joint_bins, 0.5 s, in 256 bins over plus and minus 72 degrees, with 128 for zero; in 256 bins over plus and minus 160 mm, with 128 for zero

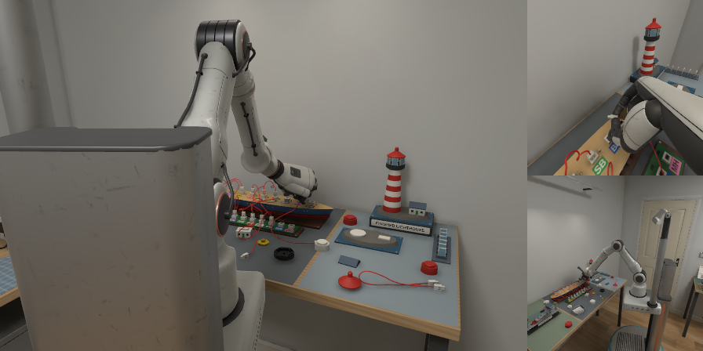R joints 5 34 108 89 -36 12, 762 -165 84, 63 4 -78, 8 -100 1, 0, tips 22 55 153, 26 78 157, 9 64 89, -14 62 79, -31 60 72. Torso joints 554. Base. Camera -491 -192 534, 95 11 -29, 11 -99 -2

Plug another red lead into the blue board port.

138 104 141 108 160 143 0 127 124 131 127 131 131 128 127 129 128 128 129 128 127 128 128 128 128 128
